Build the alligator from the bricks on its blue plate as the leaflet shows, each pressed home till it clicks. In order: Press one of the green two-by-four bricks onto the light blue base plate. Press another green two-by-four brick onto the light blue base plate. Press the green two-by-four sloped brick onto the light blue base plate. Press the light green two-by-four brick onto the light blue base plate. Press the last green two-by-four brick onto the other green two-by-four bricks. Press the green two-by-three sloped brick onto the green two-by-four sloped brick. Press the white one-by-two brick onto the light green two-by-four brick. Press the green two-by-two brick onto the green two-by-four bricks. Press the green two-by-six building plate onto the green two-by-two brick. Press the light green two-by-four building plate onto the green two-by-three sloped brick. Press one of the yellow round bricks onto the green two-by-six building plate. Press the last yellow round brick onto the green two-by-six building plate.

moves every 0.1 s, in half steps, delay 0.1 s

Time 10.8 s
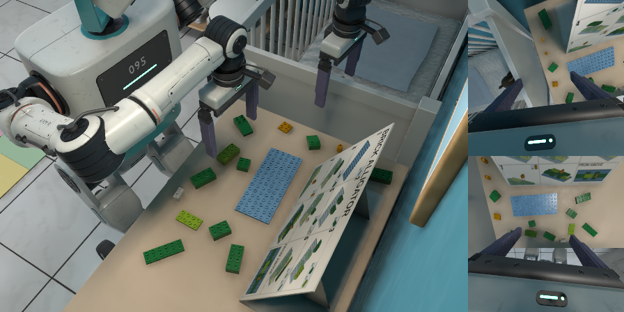C553 R490690406500600500436500423128e437634354 L553696447500600500436500423128e524629517

hold
hold
R493512502500484500460
R485526505500468500460
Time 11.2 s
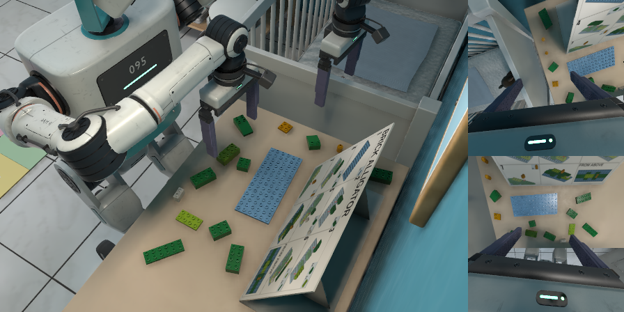C553 R489691407500600500440500420128e437635353 L553696447500600500436500423128e524629517

R476542508500454500460
R469556510500442500500
R459572513500436500460
R452584517500436500460
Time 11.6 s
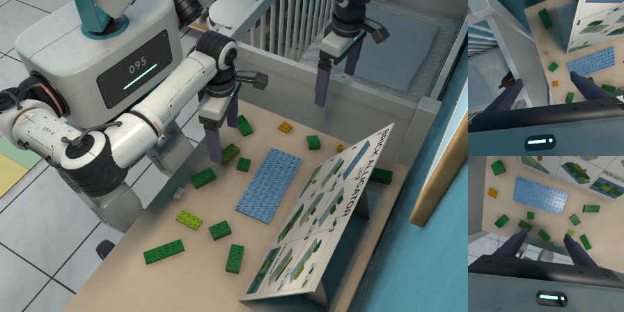C553 R482704409500600500479500402088e437643349 L553696447500600500436500423128e524629517

R449590518500438500466
R452588517500438500500
R457582514500436500500e498542489
R464574512499438502500
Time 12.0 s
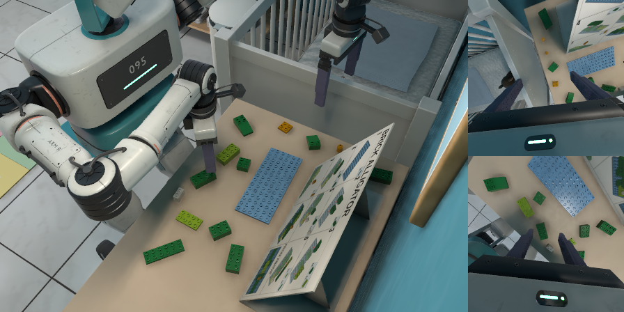C553 R472723413501600500528500404054e436654346 L553696447500600500436500423128e524629517

R474558508499450502500
R483544505500466500500
R493528502500482500500
R497516501
